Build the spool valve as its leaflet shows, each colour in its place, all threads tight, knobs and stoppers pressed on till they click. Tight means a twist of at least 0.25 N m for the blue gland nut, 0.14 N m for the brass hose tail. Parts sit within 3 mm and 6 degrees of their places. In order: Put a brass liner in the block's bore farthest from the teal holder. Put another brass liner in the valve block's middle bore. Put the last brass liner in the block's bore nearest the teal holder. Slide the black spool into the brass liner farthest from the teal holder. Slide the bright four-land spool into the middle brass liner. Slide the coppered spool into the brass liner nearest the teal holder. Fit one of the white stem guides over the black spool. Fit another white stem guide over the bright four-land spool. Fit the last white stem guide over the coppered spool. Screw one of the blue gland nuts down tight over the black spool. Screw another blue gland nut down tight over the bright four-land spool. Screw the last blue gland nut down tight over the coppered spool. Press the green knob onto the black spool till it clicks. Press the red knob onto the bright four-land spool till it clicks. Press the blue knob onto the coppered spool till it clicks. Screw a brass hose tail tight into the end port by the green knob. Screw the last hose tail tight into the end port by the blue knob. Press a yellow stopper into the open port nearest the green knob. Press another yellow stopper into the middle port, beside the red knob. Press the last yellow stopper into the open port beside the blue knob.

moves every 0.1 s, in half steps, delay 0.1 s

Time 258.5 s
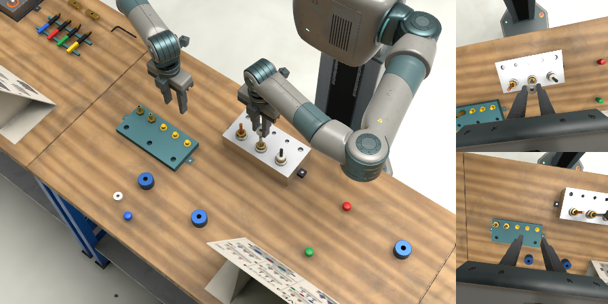C560 R446879504500600500578500437048e416826582 L508890487500600500576500435025e568822427

L504502501500502500500
hold
L502500501
hold
hold
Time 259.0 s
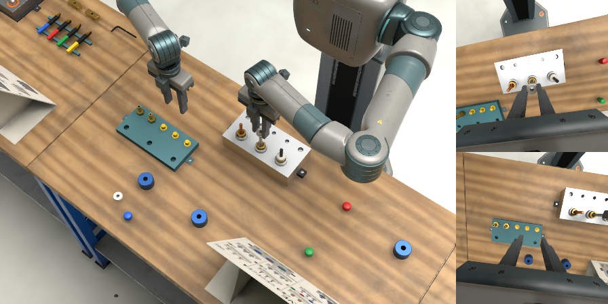C560 R446879504500600500578500437048e416826582 L508891487500600500575500434025e568823427

hold
hold
L504498499
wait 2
L504500501
L506504502
L506508502
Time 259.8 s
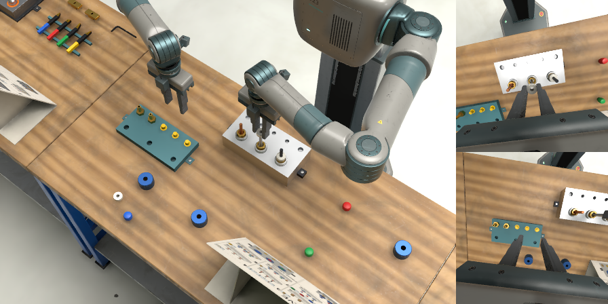C560 R446879504500600500578500437048e416826582 L508891487500600500575500434025e568823427

L504510499
L504510499
L502510499
L502510501
L502510501
